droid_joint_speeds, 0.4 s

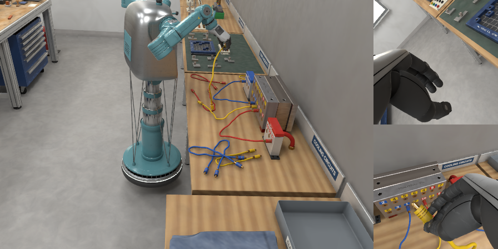R joints 99 125 -55 138 96 -87 92, 255 -459 422, 40 39 -83, 42 -88 -21, 7, tips 13 35 124, 21 59 126, 4 55 125. L joints 99 109 -100 141 49 -96 101, 273 503 236, 0 0 -100, -34 -94 0, 28, tips 15 -25 124, 21 -68 125, 4 -68 125. Torso joints 404. Base. Camera -581 -1932 987, 34 77 -54, 93 -37 6

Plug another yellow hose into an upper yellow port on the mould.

[0.00, 0.00, 0.00, 0.00, 0.00, 0.00, 0.00, 1.00, 0.000, 0.003, 0.000, -0.003, -0.003, 0.000, 0.000, 0.000, 0.000, 0.00, 0.00, 0.00, 0.00, 0.00, 0.00, 0.00, 0.71, 0.000, 0.000, 0.000, 0.000, 0.000, 0.000, 0.000, 0.000, 0.000, 0.000, 0.000, 0.000, 0.000]
